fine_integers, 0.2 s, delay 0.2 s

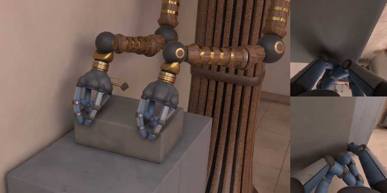R 787 -273 104, 46 -1 -89, 70 -61 37, 0, tips 0 36 115, 28 6 184, 9 23 183, 22 0 135. L 776 -29 105, 46 -7 -89, -62 69 -37, 0, tips 0 -37 115, -21 0 136, -7 -22 182, -23 -2 183. Camera 1856 455 722, -84 -39 -38, -44 90 3
78737,-27269,10421,25595,12621,6134,0,0,3636,11478,2756,618,18373,918,2315,18251,2186,-25,13529,77569,-2912,10494,-10480,24999,-3465,0,0,-3663,11456,-2083,31,13590,-694,-2207,18164,-2260,-228,18266

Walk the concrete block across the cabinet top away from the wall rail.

75692,-28092,10044,25797,12347,5974,0,0,3455,12123,653,-477,17425,-307,583,17453,2831,-105,12383,75755,-3695,10095,-10272,25249,-3507,0,0,-3404,12168,-2711,120,12197,398,-814,17514,-626,570,17420
